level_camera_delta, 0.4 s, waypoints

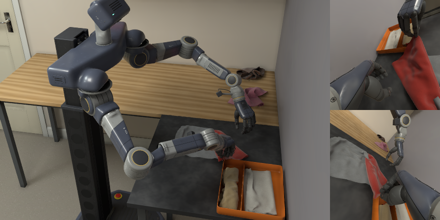R 235 1045 1279, 16 98 15, 52 -21 83, 0, tips 14 38 124, 21 49 125, 4 49 125, -12 47 122, -28 49 109. L 349 1048 1468, -5 100 -7, -48 4 88, 32, tips 15 -24 124, 21 -70 125, 4 -70 126, -13 -70 122, -27 -72 109. Base. Camera 1129, -1 54 84, 100 1 0

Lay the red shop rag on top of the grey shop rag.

R497502500499501500500t502511497i499493498m500498499r500500500l500500500 L492518434502554493500t500500500m500500500r500501500 B500500500
